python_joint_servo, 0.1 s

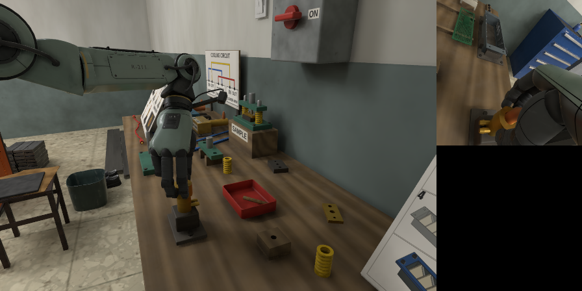R joints -42 30 54 -23 -114 140, 500 262 113, 0 0 -100, -21 -98 0, 34, tips 19 29 148, 31 82 150, 8 82 150, -13 52 68. Torso joints 827. Camera 562 -252 396, 4 93 -35, 100 -5 -3
arm.servo_j([-0.736, 0.532, 0.950, -0.398, -1.995, 2.447])
arm.gripper.move(0.034)
arm.move_thumb(0.019, 0.029, 0.148)
arm.move_index(0.031, 0.082, 0.150)
arm.move_middle(0.008, 0.082, 0.150)
arm.move_ring(-0.013, 0.052, 0.068)
torso.move(0.827)

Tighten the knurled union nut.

arm.servo_j([-0.742, 0.518, 0.972, -0.418, -1.989, 2.406])
arm.move_thumb(0.018, 0.029, 0.148)
